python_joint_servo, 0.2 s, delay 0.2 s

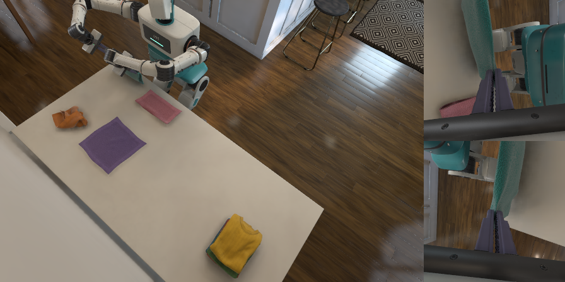R joints 99 62 -91 109 -56 110 -34, 297 -270 937, -51 10 -85, 86 -1 -51, 4. L joints 108 6 -102 87 -40 83 -16, 297 -55 936, -51 -10 -85, -86 1 52, 5. Torso joints 281. Base. Camera 944 901 2128, -42 -23 -88, -61 79 9
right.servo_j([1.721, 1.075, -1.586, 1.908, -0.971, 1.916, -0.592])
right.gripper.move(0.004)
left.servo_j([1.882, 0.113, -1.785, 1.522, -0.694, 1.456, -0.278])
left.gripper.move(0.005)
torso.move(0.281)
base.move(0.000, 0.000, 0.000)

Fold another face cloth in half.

right.servo_j([1.686, 0.999, -1.597, 1.773, -0.995, 1.940, -0.651])
right.gripper.move(0.002)
left.servo_j([1.831, 0.083, -1.797, 1.387, -0.699, 1.522, -0.357])
left.gripper.move(0.003)
